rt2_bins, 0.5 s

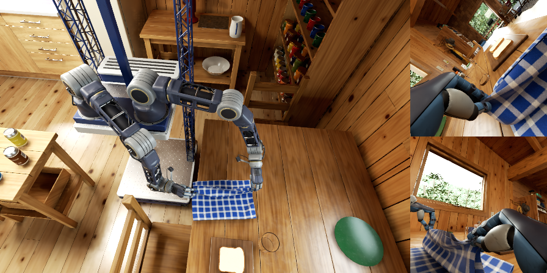R 457 370 83, -15 93 -33, 64 34 68, 0, tips 8 38 103, 18 39 104, 2 48 107, -11 38 102. L 417 666 84, 37 5 -93, -92 -14 -37, 0, tips 13 -31 104, 18 -44 106, 4 -41 106, -10 -38 102. Camera 866 434 1116, -59 -3 -81, -9 100 2

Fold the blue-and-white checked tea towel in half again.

0 101 125 100 106 73 152 255 128 128 128 128 128 128 128 128 128 128 128 128 107 124 101 133 101 124 255 128 128 128 128 128 128 128 128 128 128 128 128
